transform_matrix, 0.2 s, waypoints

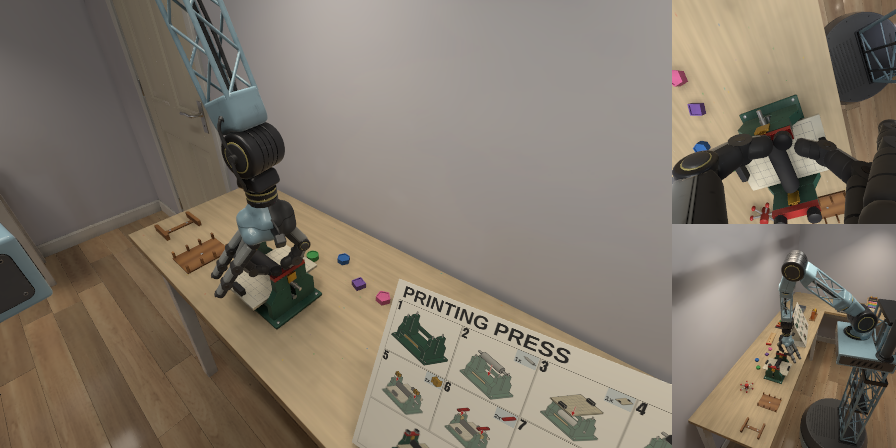R 512 -69 145, 0 0 -100, -86 51 0, 25, tips 0 -26 158, 30 120 161, 0 23 160, -30 121 160. Base. Camera 148 -519 640, 66 50 -56, 58 -81 -3
matrix: -0.511 -0.860 -0.003 0.512 -0.860 0.511 -0.003 -0.069 0.004 0.001 -1.000 0.145; gripper: 0.025; thumb: 0.000 -0.026 0.158; index: 0.030 0.120 0.161; middle: 0.000 0.023 0.160; ring: -0.030 0.121 0.160
base: 0.000 0.000 0.000

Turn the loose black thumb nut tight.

matrix: -0.178 -0.984 -0.002 0.511 -0.984 0.178 -0.004 -0.069 0.004 0.002 -1.000 0.144; thumb: 0.000 -0.025 0.158; index: 0.030 0.124 0.158; ring: -0.030 0.125 0.157
